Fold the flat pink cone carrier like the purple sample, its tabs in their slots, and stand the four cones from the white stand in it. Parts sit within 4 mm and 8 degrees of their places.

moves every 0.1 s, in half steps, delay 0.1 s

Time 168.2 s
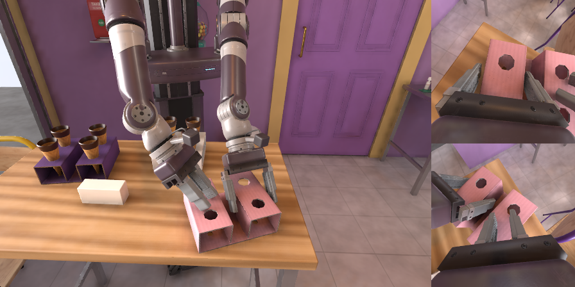C530 R497597353561576476464500407029e448501409 L523604356520577439405500469090e512520448

hold
hold
R500502504 L500476500
R500490504 L500450500
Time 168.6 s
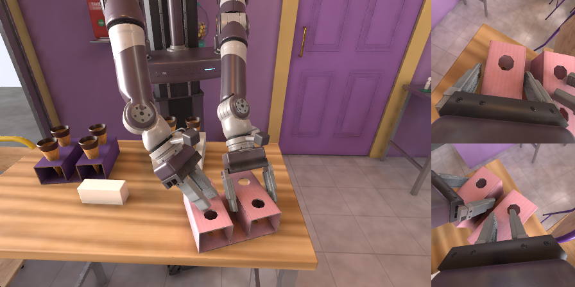C530 R497597353560576476464500407029e448500409 L523603356520576439405500469090e512518448

R497472504 L500426502
R490454503500502500500 L497416508500502500500
R470458502500508500500 L484424530500510500500
R451472498500514502500 L471442554500522500500
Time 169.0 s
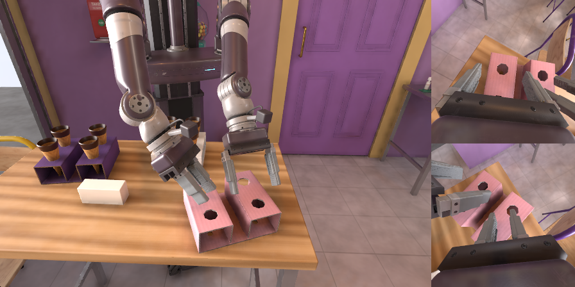C530 R494590352559577475461500408030e446493411 L522587358518576438404500472090e512503451

R439486498500516502500 L459462572500532500500
R435490496502516502500 L454472580500536500492
R435490496502516502500 L452480585500536500500
R437490496500516502500 L452480585500536502500
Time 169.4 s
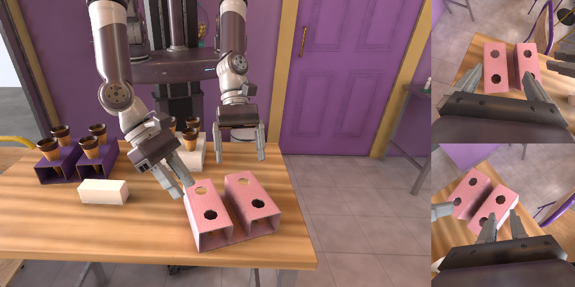C530 R481588351555577469451501413030e440489412 L513580373504575434400500495082e512492465

R437490496500518502500 L452480585502538502492
R437490496500518502500 L452480585502538500500
R437490494502516502500 L452480585500538500492
R437490496502516504500 L452480587500538502500
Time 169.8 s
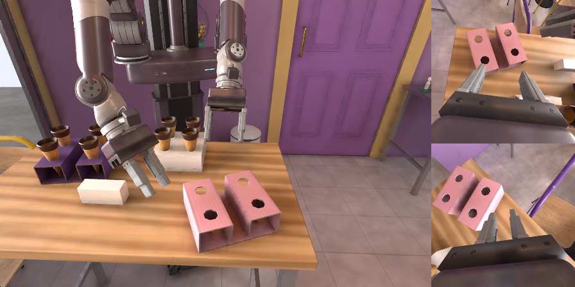C530 R467586350550578463441501420030e433485413 L502576390486575436402501522066e512484477

R439488496500516504500e487492506 L452480587502538502496e502452534
R439490496500516502500e487494508 L450478587502538502500e499448524
R443492495500514502500e483498506 L450478587500538502500e499446520
R451492498500512502500 L452482583500536500500
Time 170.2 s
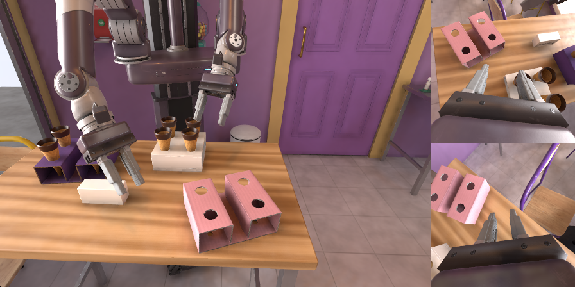C530 R455584348545579459432500427030e427483414 L492571408470575442411500546062e512474485

R462492499500510500500 L457502562500530500500
R470494500500508500500 L460522537502524502500
R480496499500506502500 L473530513502514502500
R488498500500504502500 L486524500
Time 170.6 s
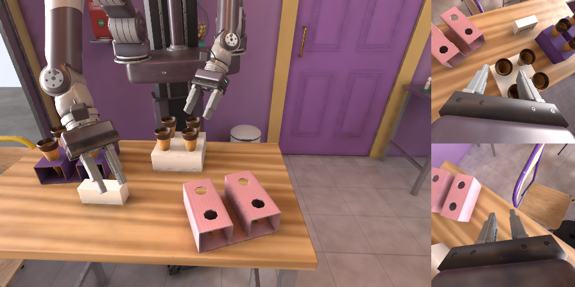C530 R448583348542580456428500431030e424482415 L485574416461576448420500561062e511474485

R494496501 L496514499
R499496504500502500500
R500496504
hold
